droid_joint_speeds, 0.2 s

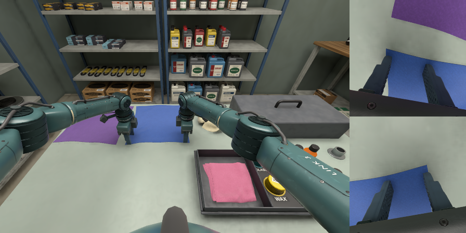R joints 72 -5 -83 24 75 -76 -60, 606 -50 14, 1 1 -100, -100 1 -1, 47. L joints 79 22 -104 50 93 -70 -62, 597 212 14, 1 1 -100, 100 -2 1, 48. Torso joints 430. Base. Head 0 40. Camera 113 0 547, 77 0 -64, 0 -100 0

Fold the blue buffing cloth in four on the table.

[0.02, -0.08, 0.03, -0.18, 0.03, -0.03, -0.10, 0.64, 0.01, 0.01, 0.00, 0.02, 0.00, 0.00, 0.01, 0.62, -0.001, 0.000, 0.000, 0.00, 0.00, 0.00]
